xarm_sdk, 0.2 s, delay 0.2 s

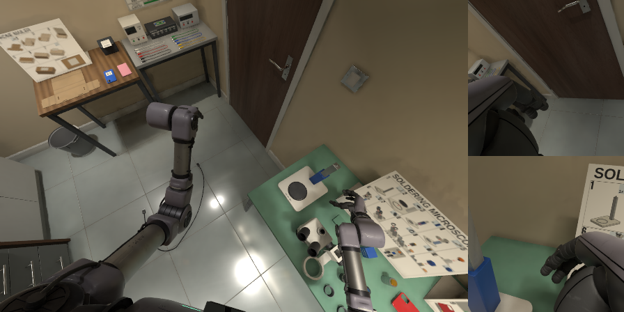R 463 -437 150, 38 36 -85, 68 -74 -1, 72, tips 15 3 124, 24 90 126, 5 90 125, -15 90 122, -37 88 109. L 565 262 351, 0 0 -100, -100 0 0, 96, tips 15 12 123, 26 -105 124, 5 -106 125, -16 -106 122, -40 -102 103. Base. Head 13 65. Camera 218 13 922, 40 9 -91, 23 -97 0
right.set_servo_cartesian([463.1, -436.7, 149.9, -179.6, -31.7, 42.4])
right.set_gripper_position(634)
right.move_thumb(15.4, 3.3, 124.4)
right.move_index(24.4, 89.7, 125.6)
right.move_middle(5.0, 90.3, 125.2)
right.move_ring(-14.7, 90.4, 121.8)
right.move_little(-36.6, 87.8, 109.0)
left.set_servo_cartesian([565.0, 261.6, 351.2, 180.0, -0.1, -90.0])
left.set_gripper_position(850)
left.move_thumb(15.0, 12.0, 123.1)
left.move_index(25.9, -105.4, 124.4)
left.move_middle(5.0, -106.2, 125.3)
left.move_ring(-16.1, -106.3, 121.7)
left.move_little(-39.7, -102.0, 103.2)
base.move(0.0, 0.0, 0.0)
head.move(13.0, 65.5)

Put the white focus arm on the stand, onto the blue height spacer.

right.set_servo_cartesian([369.2, -463.0, 146.3, -177.5, -23.2, 40.4])
right.set_gripper_position(638)
right.move_thumb(15.5, 3.1, 124.3)
right.move_index(24.5, 89.8, 125.6)
right.move_middle(5.0, 90.0, 125.7)
right.move_ring(-14.7, 90.6, 121.8)
right.move_little(-36.9, 87.8, 109.0)
left.set_servo_cartesian([565.4, 261.7, 351.4, 180.1, 0.0, -90.0])
base.move(0.1, 0.1, 0.0)
